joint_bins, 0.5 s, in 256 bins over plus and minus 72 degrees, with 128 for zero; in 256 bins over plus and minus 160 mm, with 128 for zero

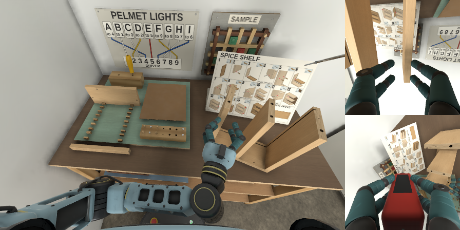R joints 149 95 -88 121 -83 103 57, 381 -399 487, 71 1 -71, -62 50 -61, 29, tips 19 -22 129, 19 23 130, -19 26 130, -19 -25 130. L joints 24 1 -87 113 122 75 158, 374 -162 228, 92 -39 0, 39 92 -1, 32, tips 18 24 131, 19 -24 131, -19 -24 131, -19 24 131. Torso joints 705. Base. Head 0 52. Camera 137 2 597, 61 0 -79, 0 -100 0

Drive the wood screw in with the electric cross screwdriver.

127 125 127 127 127 126 129 33 128 128 128 128 128 128 128 128 128 128 128 128 129 130 130 129 130 127 129 73 128 128 128 128 128 128 128 128 128 128 128 128 128 57 82 135 128 128
